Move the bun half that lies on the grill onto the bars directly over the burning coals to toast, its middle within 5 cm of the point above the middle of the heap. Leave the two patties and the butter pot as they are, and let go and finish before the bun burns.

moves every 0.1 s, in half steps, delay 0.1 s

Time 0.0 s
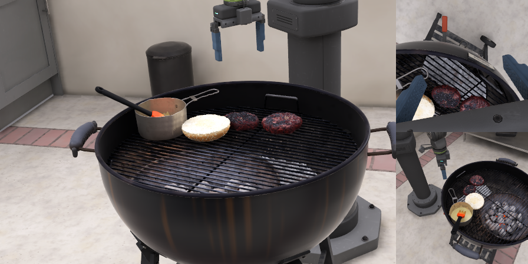C523 R516616630500600500590500544110

hold
R496500488504490501500
R487500468507476504500
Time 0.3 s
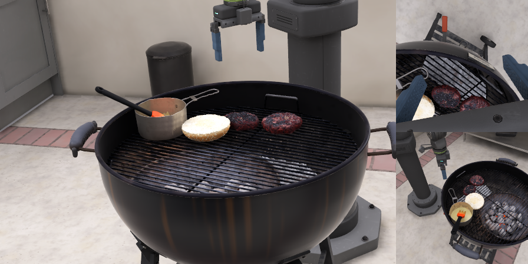C523 R516616630500600500589500545110

R480502445512460508500
R475504429515448513500
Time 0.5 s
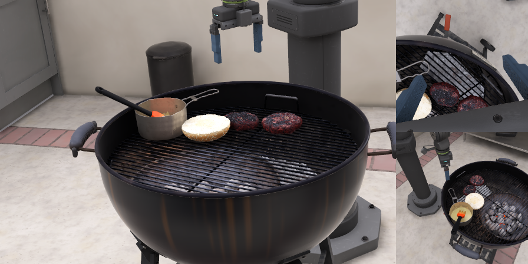C523 R513616624497600505581500558110

R470508418516440516500
R466510417515438518500
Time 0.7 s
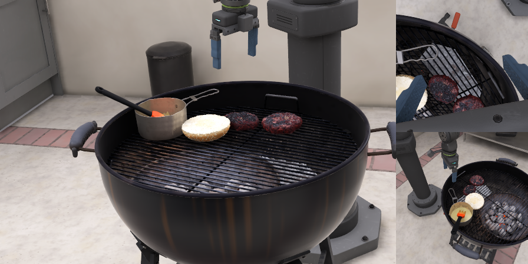C523 R510616615489599509567500574110

R467512415513438519500
R468512413509438522500
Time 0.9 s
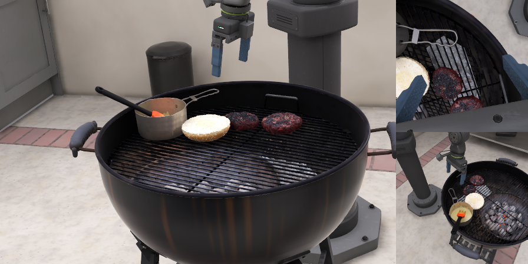C523 R506618606481597511548500588110

R468514413507440523500
R468518411505438523500
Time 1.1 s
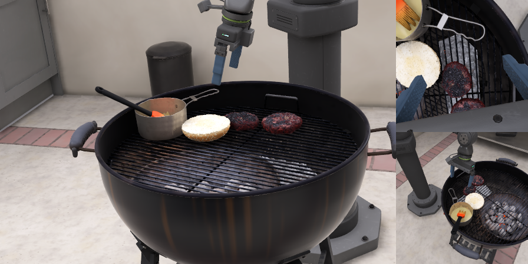C523 R504619599473596510533500594110

R471520417501442522500
R474522426499448521500
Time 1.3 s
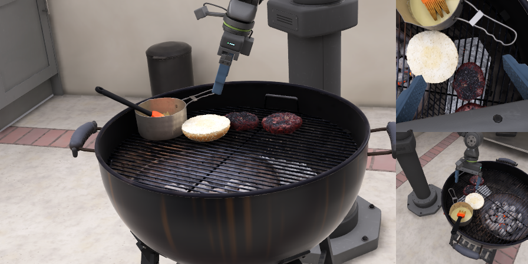C523 R501621590464593505511499599110

R478520440499458516500
R485516457498468512500
